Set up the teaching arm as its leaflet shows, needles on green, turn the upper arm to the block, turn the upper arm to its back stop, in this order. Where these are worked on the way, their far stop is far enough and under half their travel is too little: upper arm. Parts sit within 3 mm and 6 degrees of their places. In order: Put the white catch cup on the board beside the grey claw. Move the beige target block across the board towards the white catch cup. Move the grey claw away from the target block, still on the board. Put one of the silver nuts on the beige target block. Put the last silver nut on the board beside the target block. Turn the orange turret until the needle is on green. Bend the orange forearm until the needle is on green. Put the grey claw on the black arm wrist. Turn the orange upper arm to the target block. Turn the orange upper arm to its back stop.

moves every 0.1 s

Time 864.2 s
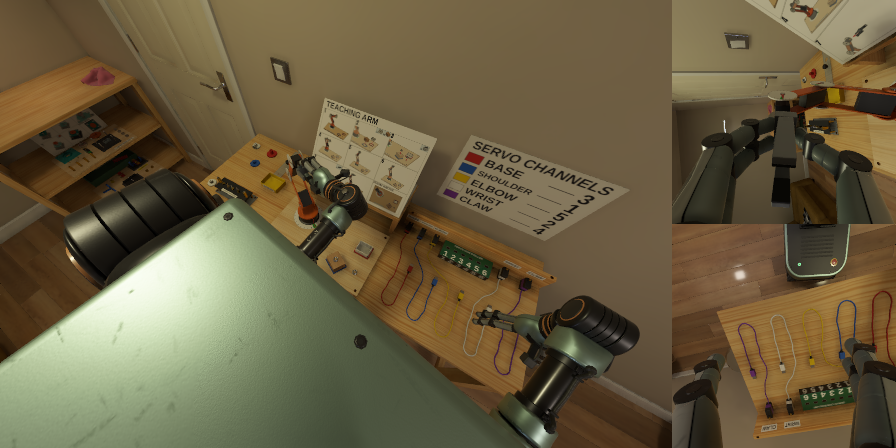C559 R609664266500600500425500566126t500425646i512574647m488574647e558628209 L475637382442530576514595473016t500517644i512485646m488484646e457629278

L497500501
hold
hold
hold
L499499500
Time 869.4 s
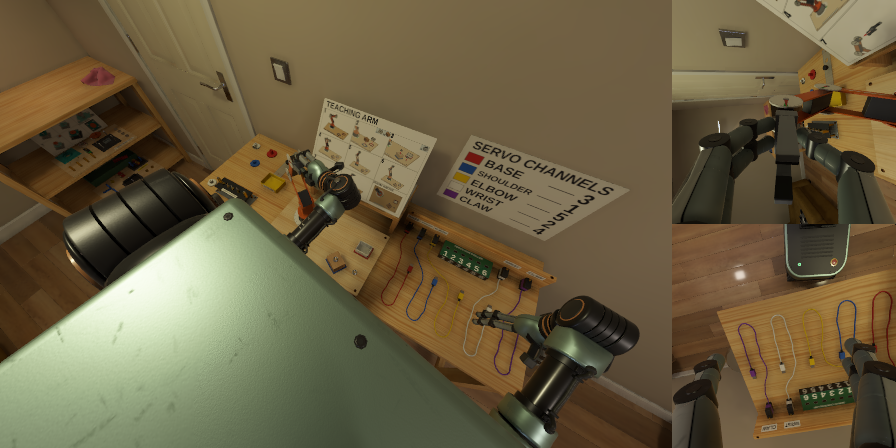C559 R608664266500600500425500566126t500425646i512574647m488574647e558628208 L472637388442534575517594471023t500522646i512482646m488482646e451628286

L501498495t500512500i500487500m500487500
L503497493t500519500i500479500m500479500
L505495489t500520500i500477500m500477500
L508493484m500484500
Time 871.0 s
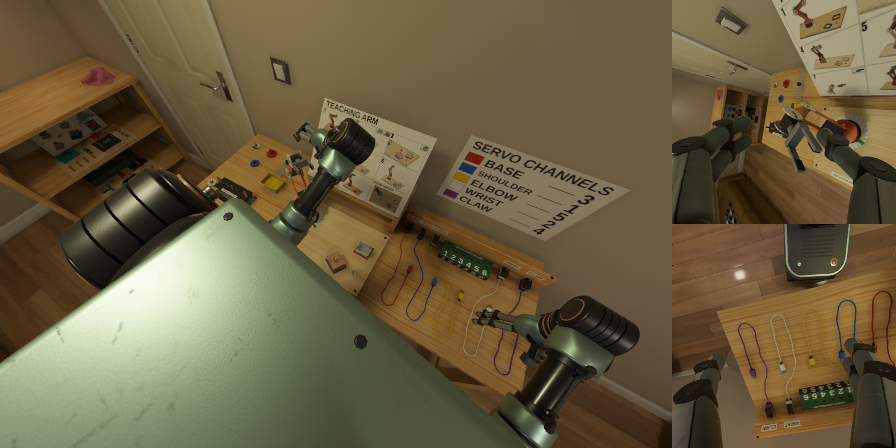C559 R608664266500600500425500566126t500425646i512574647m488574647e558628208 L482618387456564563567570475072t500545646i512456646m488456646e459625302

L491507527495491483500
L490510524494491484500
L490512523494490484500
L488514521493489484500
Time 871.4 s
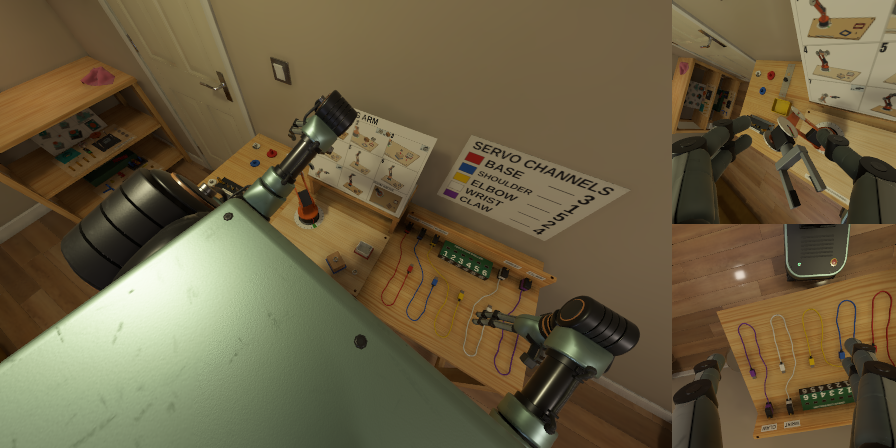C559 R608664266500600500425500566126t500425646i512574647m488574647e558628208 L478624398464578551584551481072t500545646i512456646m488456646e446615320

L488515520492488485500
L487516518492488485500
L488516516492488486500
L487516514492488487500
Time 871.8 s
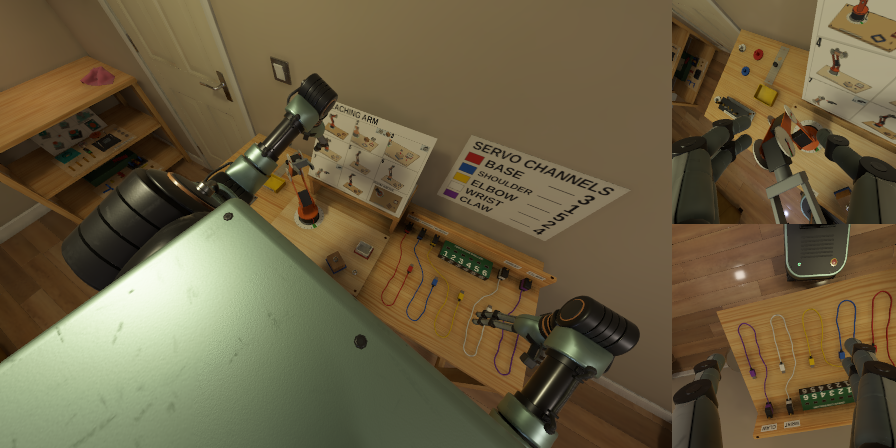C559 R609664266500600500425500566126t500425646i512574647m488574647e558628208 L472632405473590535595531493072t500545646i512456646m488456646e438606328

L487516512491488488500
L486517511491488488500
L486517509491488489500
L486517508490487489500
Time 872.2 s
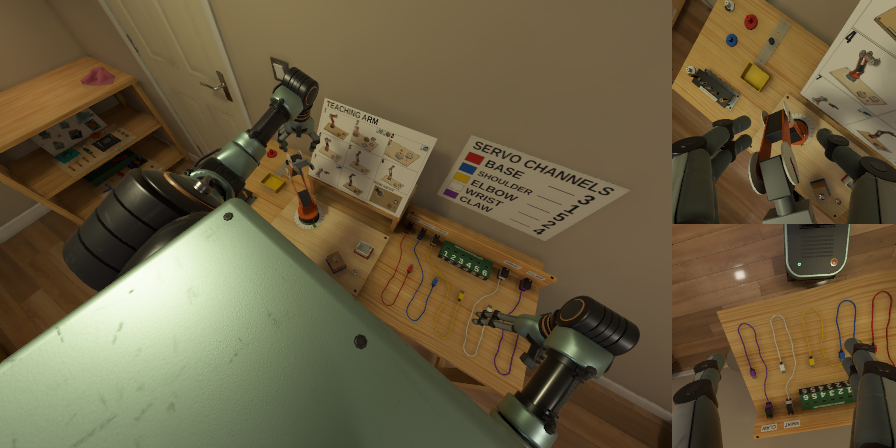C559 R608664266500600500425500566126t500425646i512574647m488574647e558628208 L467639410483596520599516506072t500545646i512456646m488456646e434599333

L486518506490487490500
L486518505489487490500
L486518503489486491500
L487518502489486492500
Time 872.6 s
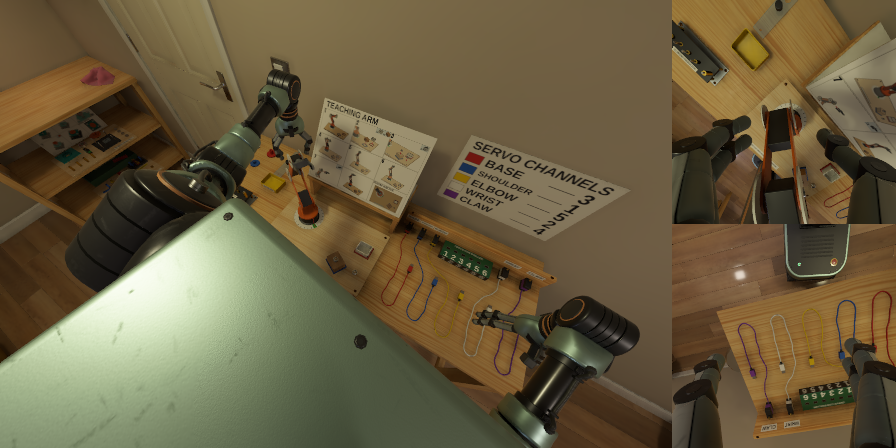C559 R609664266500600500425500566126t500425646i512574647m488574647e558628208 L462647412495600502597504524072t500545646i512456646m488456646e435595337

L489519500490488493500
L493516498491490494500
L495513497492491495500
L497508497495494497500
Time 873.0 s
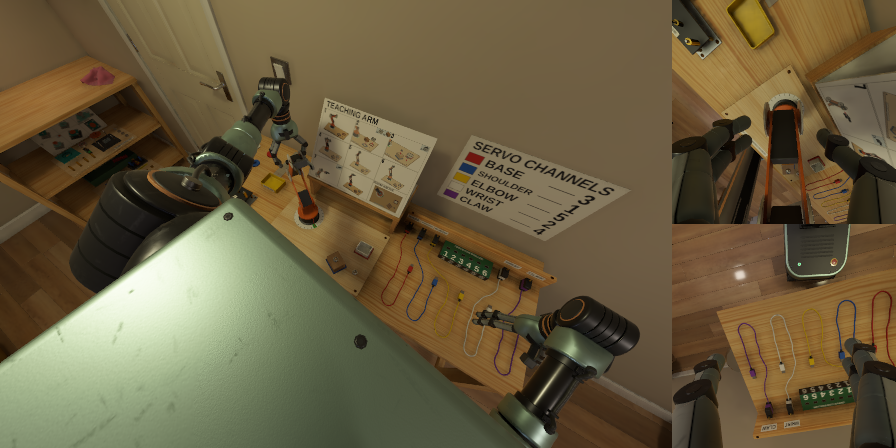C559 R609664266500600500425500566126t500425646i512574647m488574647e558628208 L458655412506599488592500539072t500545646i512456646m488456646e440592340

L499504497498497498500
hold
L500499498500500500500
hold
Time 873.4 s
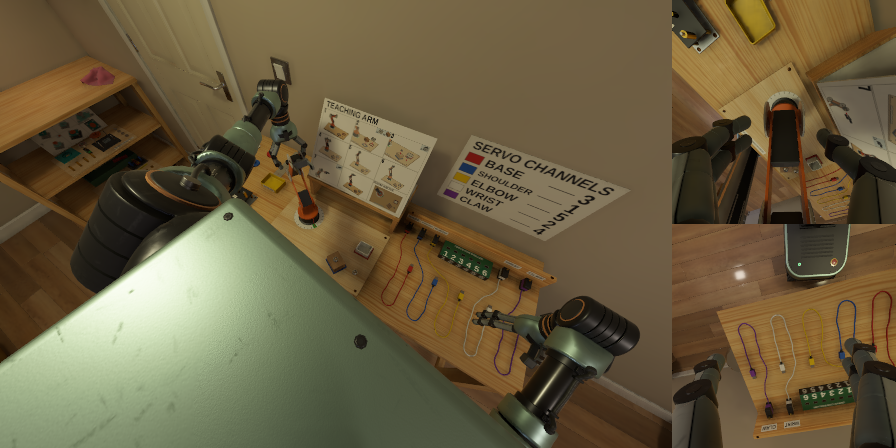C559 R609664266500600500425500566126t500425646i512574647m488574647e558628208 L458656412508599486591499542072t500545646i512456646m488456646e441592341

hold
hold
L500498498
L500500498
L500505497
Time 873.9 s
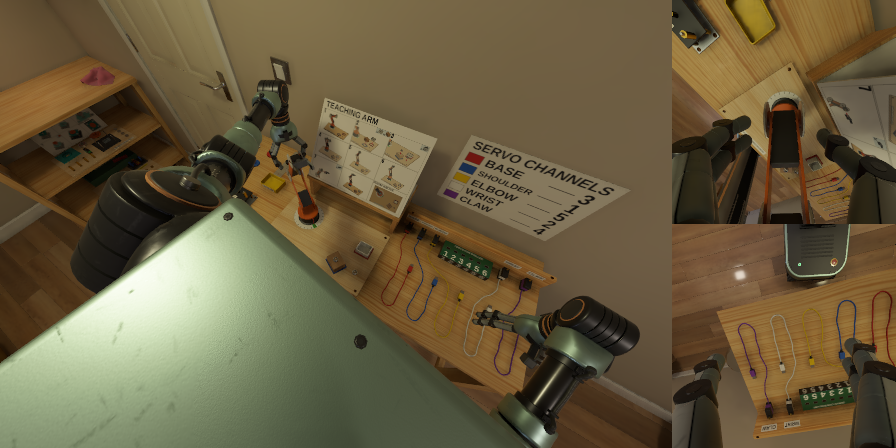C559 R609664266500600500425500566126t500425646i512574647m488574647e558628208 L458656412508599486591499541072t500545646i512456646m488456646e441592341

L502511496501500501500
L502516495
L502517495
L501516495
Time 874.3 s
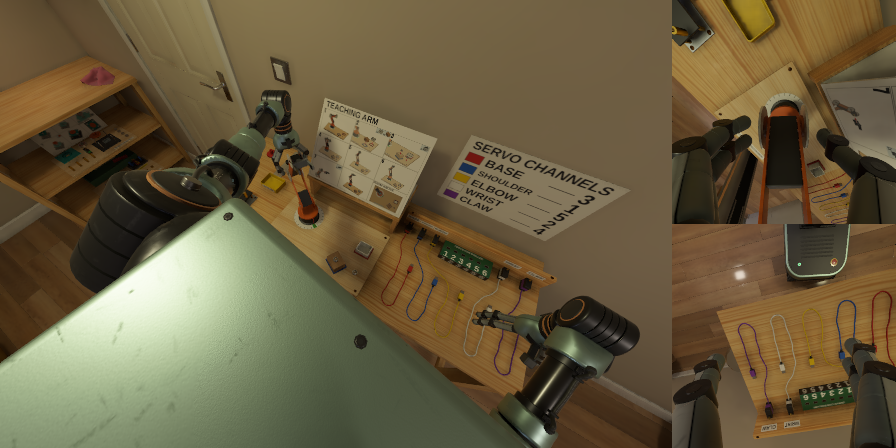C559 R608664266500600500425500566126t500425646i512574647m488574647e558628208 L459664410507599486591499541072t500545646i512456646m488456646e443594340

L501512496
L500508497
L500504498
L501501498
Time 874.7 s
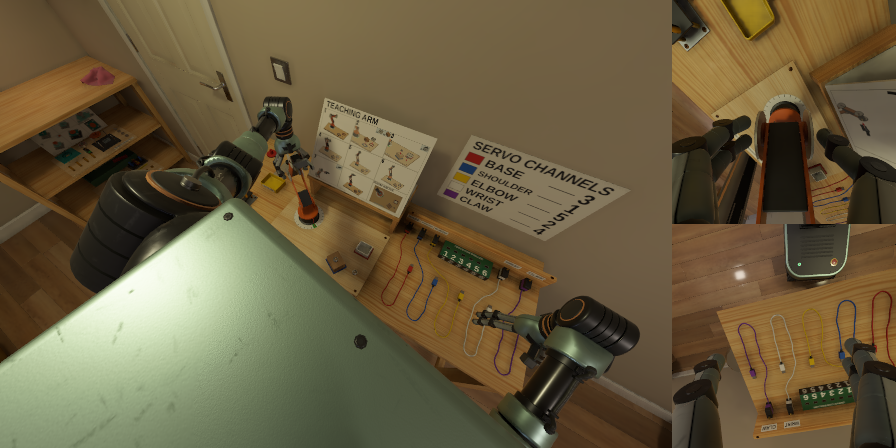C559 R609664266500600500425500566126t500425646i512574647m488574647e558628208 L459667410507599486591499541072t500545646i512456646m488456646e444595340

hold
L500499498
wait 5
L500498497
hold
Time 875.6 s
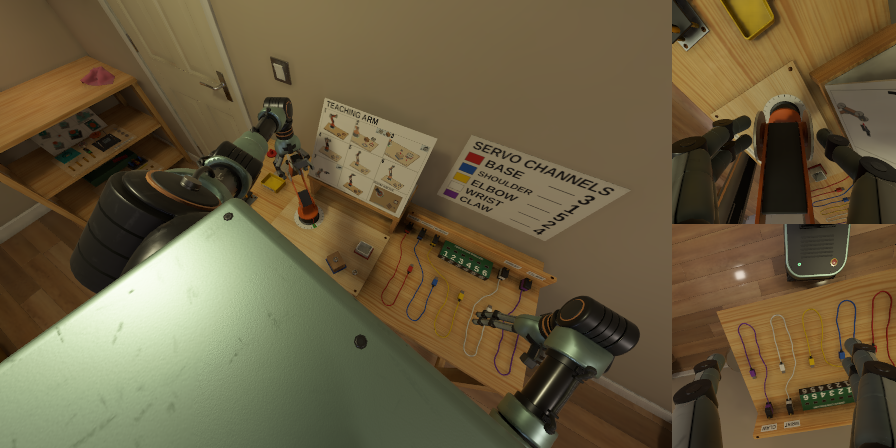C559 R608664266500600500425500566126t500425646i512574647m488574647e558628208 L459668410507599486591499541072t500545646i512456646m488456646e444595340

hold
hold
Lt500492500i500509500m500509500
Lt500488500i500512500m500512500
Lt500488500i500512500m500512500
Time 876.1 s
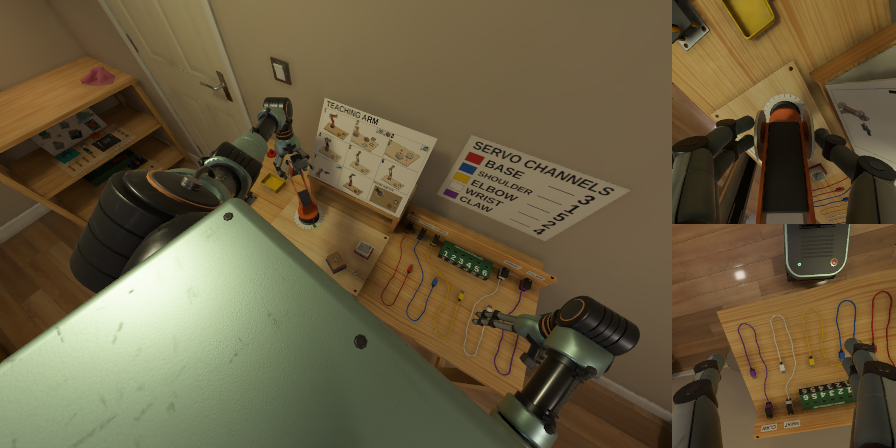C559 R608664266500600500425500566126t500425646i512574647m488574647e558628208 L459668410507599486591499541060t500539646i512462646m488463646e444595340

Lt500488500i500512500m500511500
L500498498t500496499i500502500m500502500
Lt500487496i500509498m500507498
Lt500478493i500516496m500514496
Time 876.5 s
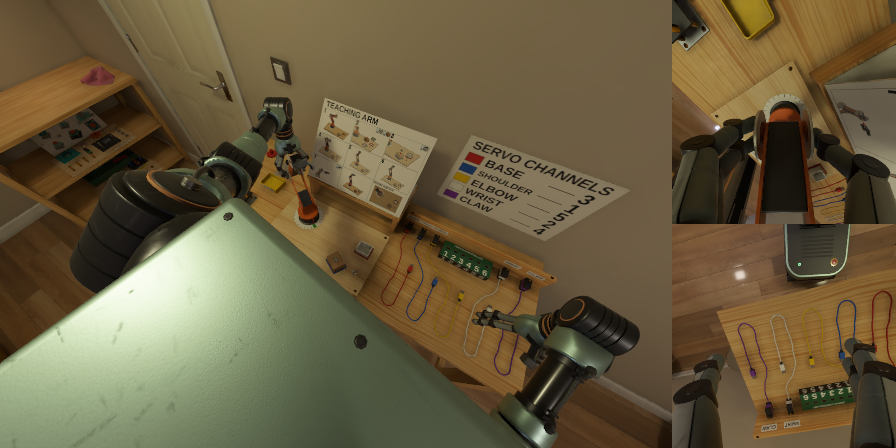C559 R608664266500600500425500566126t500425646i512574647m488574647e558628208 L459668410507599486591499541049t500534645i512467647m488469646e444595340

Lt500477493i500517496m500515496
Lt500475492i500520495m500518495
Lm500518496
Lt500475493
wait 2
L501495495503500501500
L504492490506500503500
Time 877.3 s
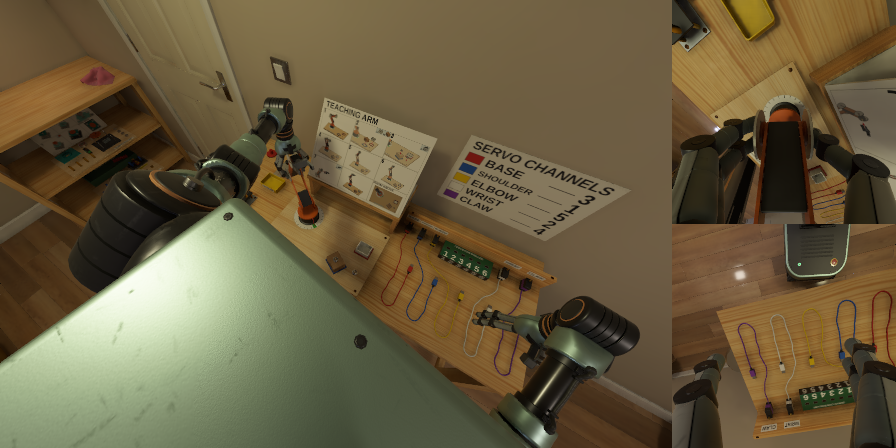C559 R608664266500600500425500566126t500425646i512574647m488574647e558628208 L459668409506599488591500542048t500533645i512467646m488469646e443596338

L507488484509500505500
L510485478512500506500
L513485473514501507500
L515486470515501508500
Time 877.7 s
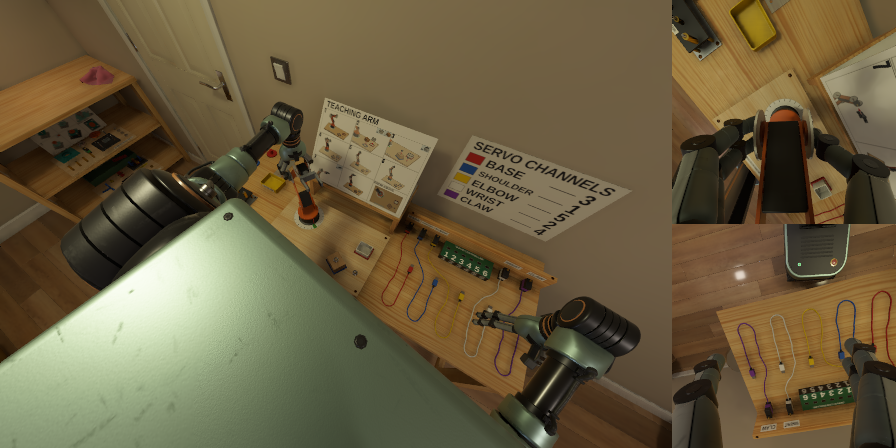C559 R609664265500600500425500566126t500425646i512574647m488574647e559628207 L464663402495600507591501541048t500534645i512468646m488470646e430602328

L516489468516500508500
L517493467516500508500
L517496466516501509500
L517500466516501509500
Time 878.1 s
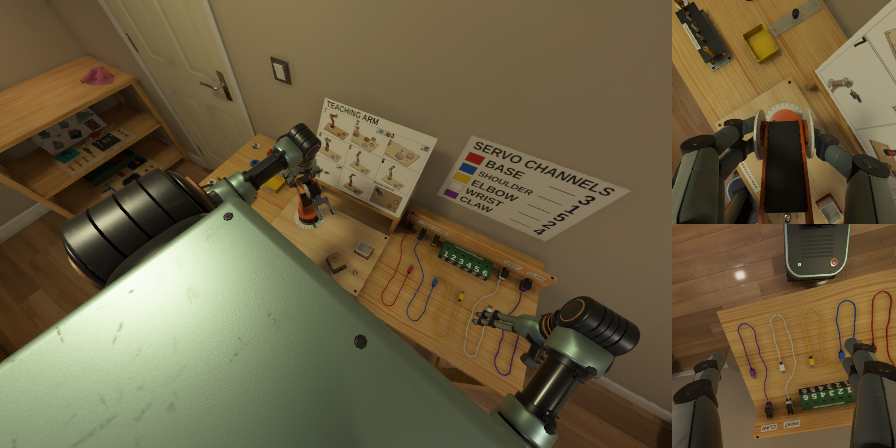C559 R609664266500600500425500566126t500425646i512574647m488574647e559628207 L470660391482593531591504541048t500534645i512468646m488470646e425608316

L517503467516500508500
L517506467517500508500
L516510469517500509500
L515513470516500509500
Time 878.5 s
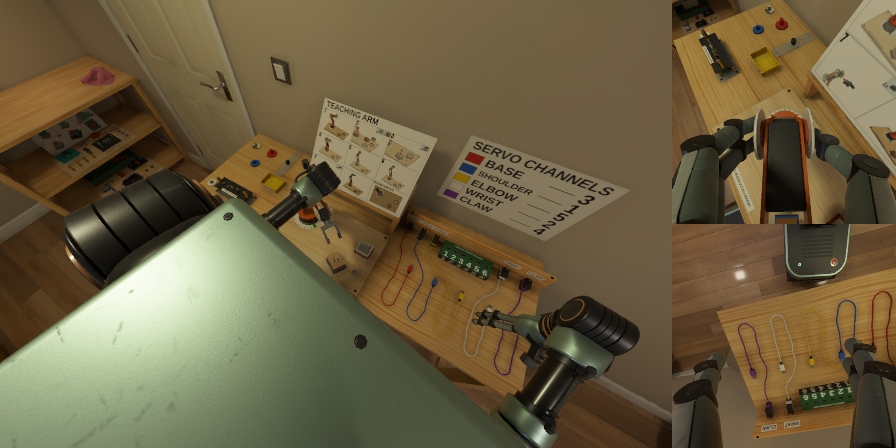C559 R609664266500600500425500566126t500425646i512574647m488574647e559628208 L476663380470579553590505543048t500534645i512468646m488470646e434622297

L514515471516500509500
L512516474515501508500
L510516478513501507500
L508515482511501506500
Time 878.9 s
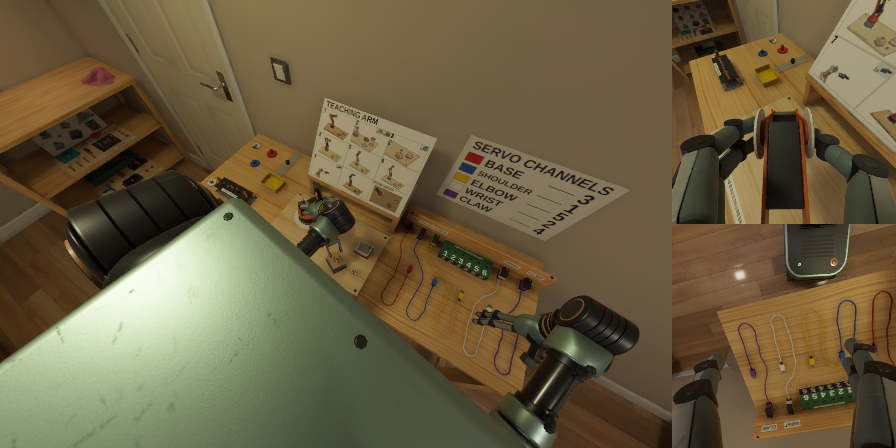C559 R608664266500600500425500566126t500425646i512574647m488574647e558628208 L480668373463565567589506544048t500534645i512468646m488470647e448629274

L506512486508501505500
L504510489505501503500
L503507492503500502500
L502505493502500501500
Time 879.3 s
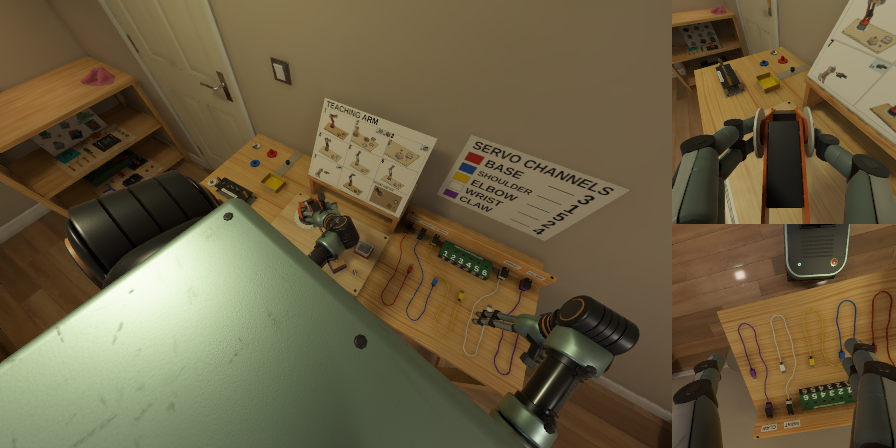C559 R609664266500600500425500566126t500425646i512574647m488574647e558628209 L481671370459555573589507545048t500534645i512468646m488470647e454629267

hold
hold
L501503495
L499499498495500498500
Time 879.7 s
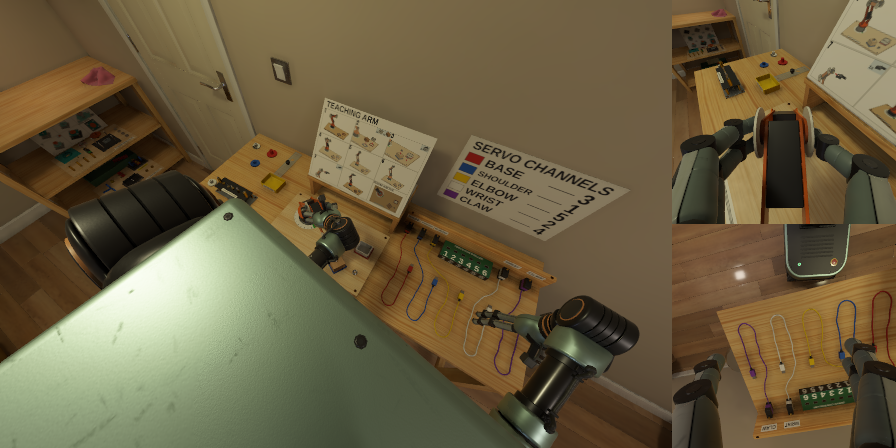C559 R609664266500600500425500566126t500425646i512574647m488574647e559628208 L482671370459554574589506545048t500534645i512468646m488470647e454629267

L496494503492500496500
L493488510488500494500
L490481518486500493500
L488479524485501492500
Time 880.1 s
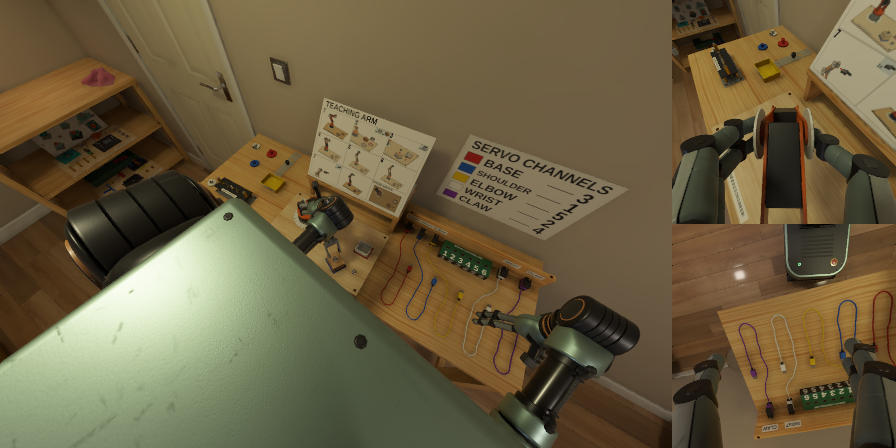C559 R608664266500600500425500566126t500425646i512574647m488574647e558628209 L478667374465570562589506544048t500533645i512468646m488469647e446628277

L486480526484501491500
L486483527484501491500
L485486528484500492500
L484489529484500492500
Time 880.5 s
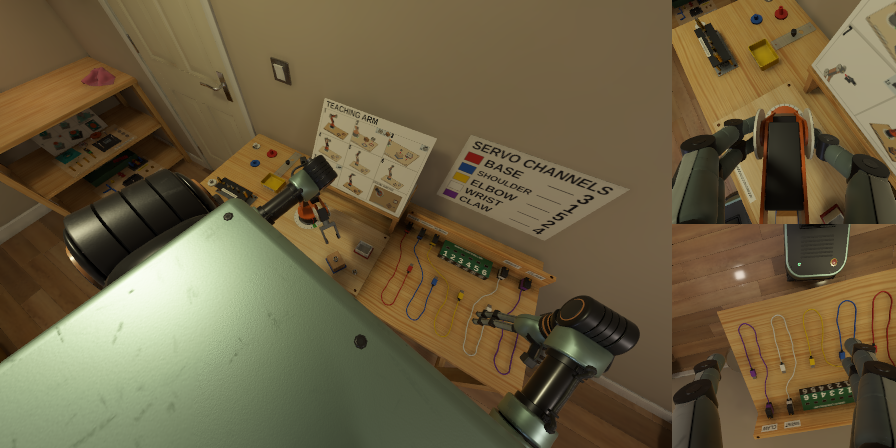C559 R609664266500600500425500566126t500425646i512574647m488574647e558628209 L474662382474585546590504543048t500534645i512468646m488470646e432620302

L484492530484500492500
L482495531484500492500
L482498531484500491500
L482501530484500491500
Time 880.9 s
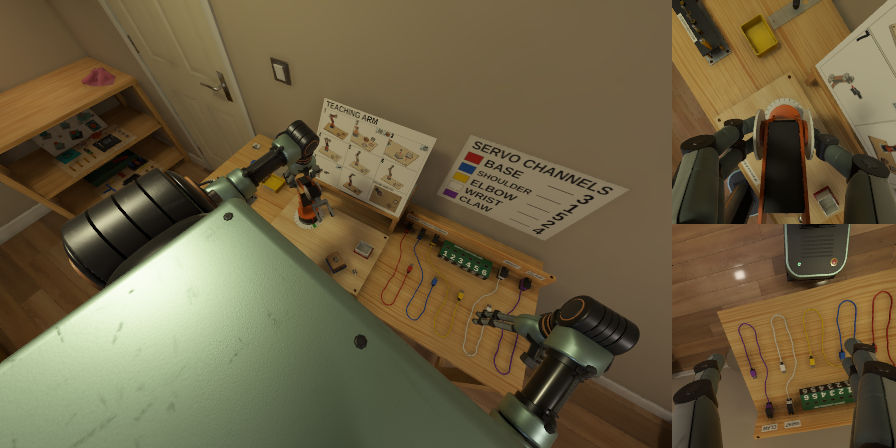C559 R609664266500600500425500566126t500425646i512574647m488574647e558628209 L469661393486596524591503542048t500533645i512468646m488469646e424608319

L482504531484500492500
L482507530485500492500
L483510527486500492500
L484511523487499493500
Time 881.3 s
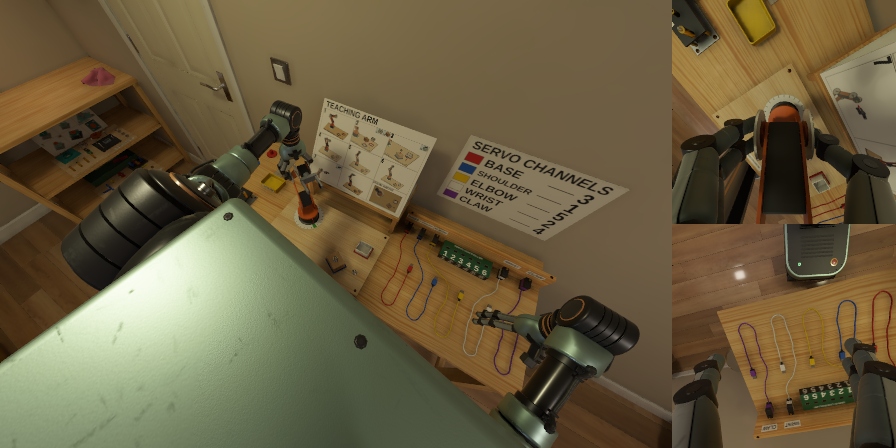C559 R608664266500600500425500566126t500425646i512574647m488574647e558628209 L463663404499600501591501542048t500534645i512468646m488470646e431601330

L486511520489499494500
L488510516492500495500
L490509512495500497500
L492507508497500499500
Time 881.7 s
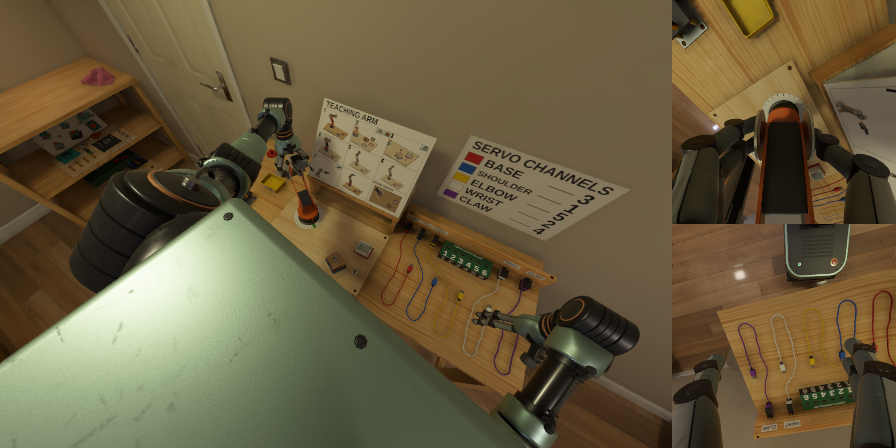C559 R608664266500600500425500566126t500425646i512574647m488574647e558628208 L459668410508599486591499542048t500534645i512468646m488470646e443595340

L493506506
L494505504
L494505504
hold
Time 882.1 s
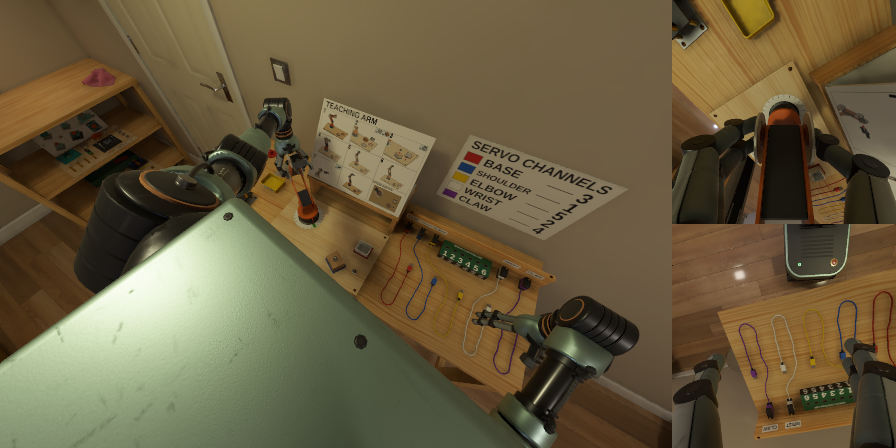C558 R608664266500600500425500566126t500425646i512574647m488574647e558628209 L458669412507599486590499543047t500534645i512469646m488470646e447592344

hold
hold
hold
L497499501501501500500t500480494i500515497m500515496
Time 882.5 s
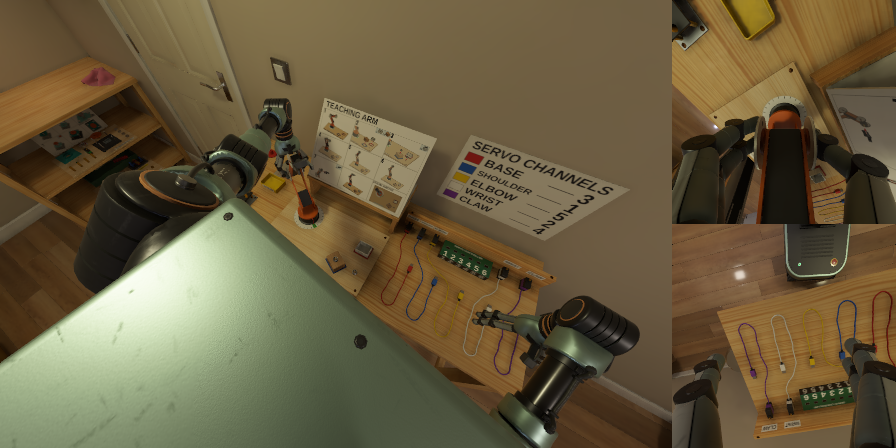C559 R608664266500600500425500566126t500425646i512574647m488574647e558628209 L458669411507599486590500543046t500533645i512469646m488470646e448592343

L498498500t500491498i500506499m500506499
L499497499t500501500i500499500m500499500
L499497499501502500500t500501500i500499500m500498500
L500496498t500502500i500498500m500497500
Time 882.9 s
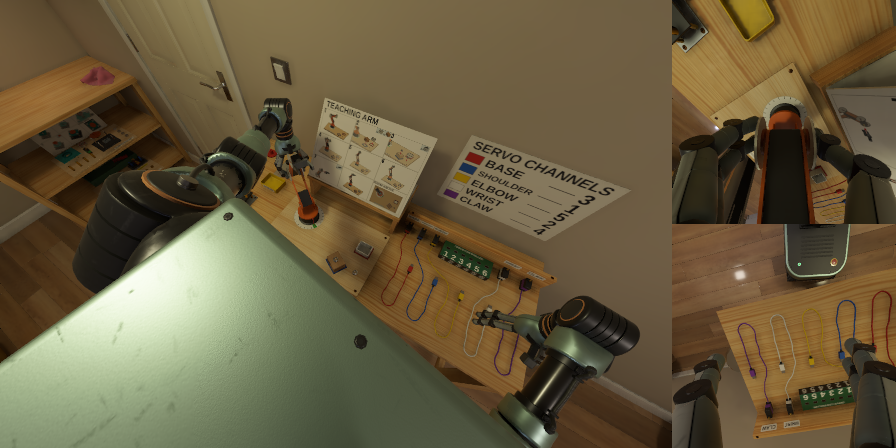C559 R609664266500600500425500566126t500425646i512574647m488574647e558628208 L459669411507599486591500541051t500536645i512467646m488468647e447593341

L500495497t500503500i500497500m500497500
L500490498t500510500i500489500m500489500
L500484499t500516500i500486501m500485500
L498477502501500500500t500513500
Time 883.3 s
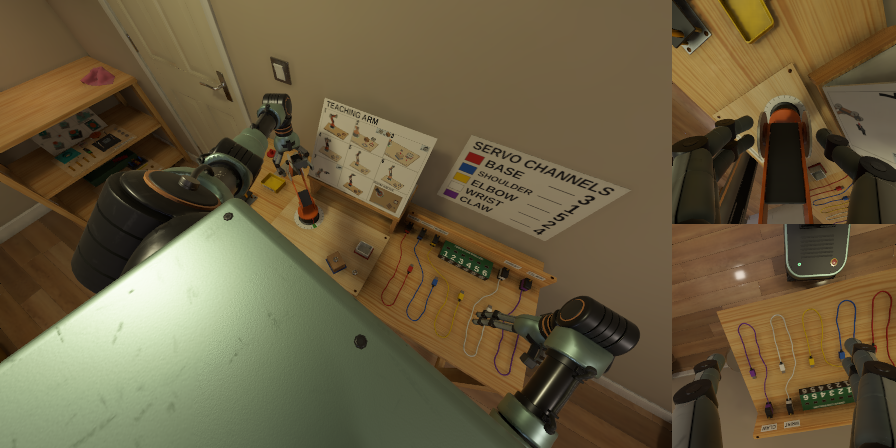C559 R608664266500600500425500566126t500425646i512574647m488574647e558628208 L458665411507599486591499541074t500547646i512456647m488457647e445593341

L496472505503500501500t500505500
L494471509507500503500
L493473512510500505500
L492476513510500506500
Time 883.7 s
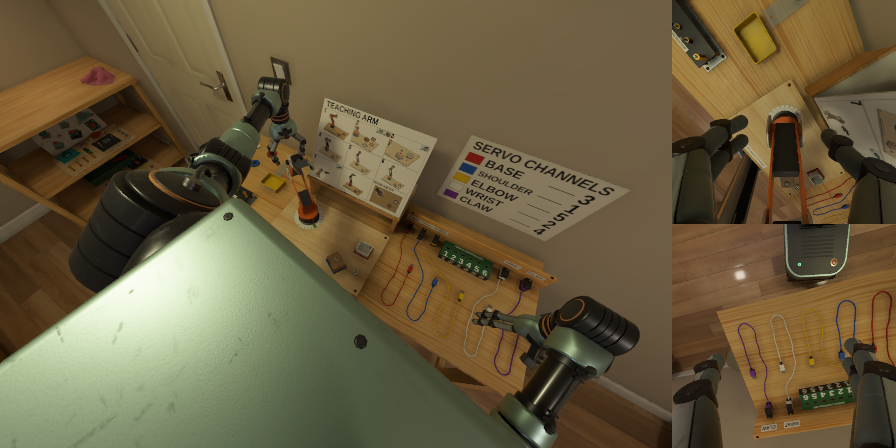C559 R609664266500600500425500566126t500425646i512574647m488574647e558628208 L456653416501600497591500541080t500550646i512453647m488452647e439593340

L494482511509500505500
L495488508507500503500
L497493504505500502500
L499496501
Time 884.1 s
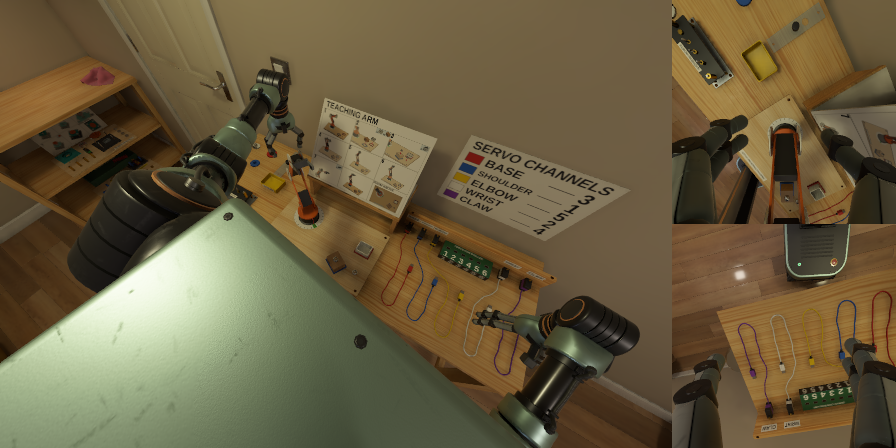C559 R609664266500600500425500566126t500425646i512574647m488574647e558628208 L454649420496600506591501541080t500550646i512453647m488452647e436592339

hold
L500498498
hold
hold
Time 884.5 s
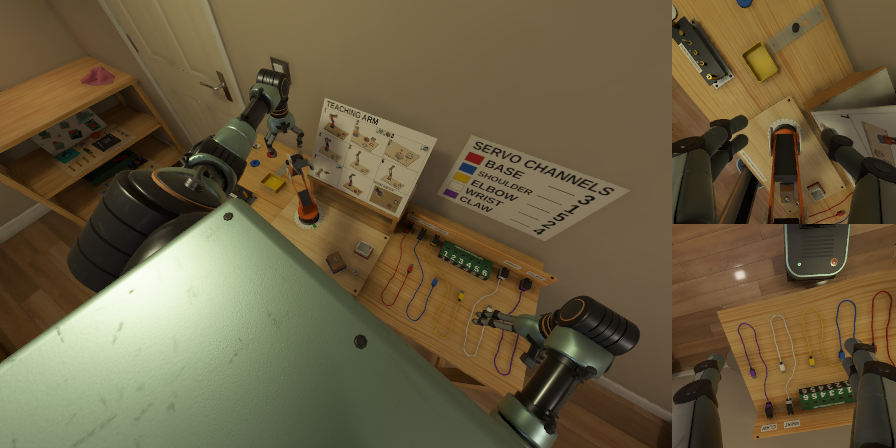C559 R609664266500600500425500566126t500425646i512574647m488574647e558628208 L454649420496600506591501541080t500550646i512453647m488452647e436592339

hold
hold
hold
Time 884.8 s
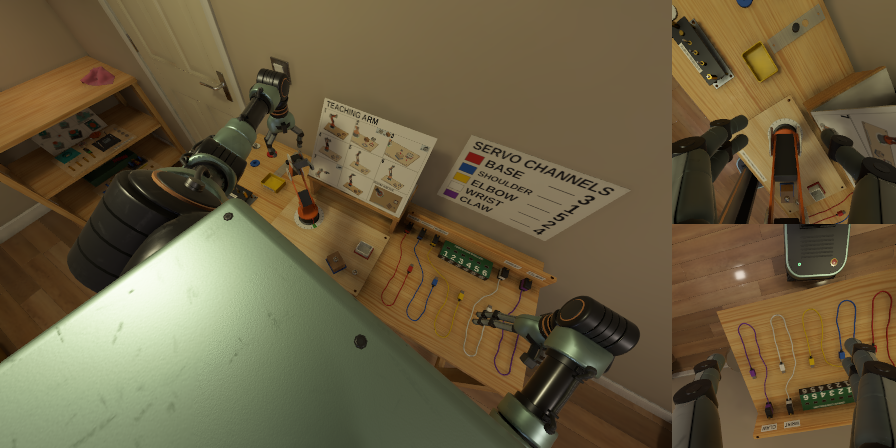C559 R609664266500600500425500566126t500425646i512574647m488574647e558628208 L454649420496600506591501541080t500550646i512453647m488452647e436592339

hold
hold
hold
hold
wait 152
done
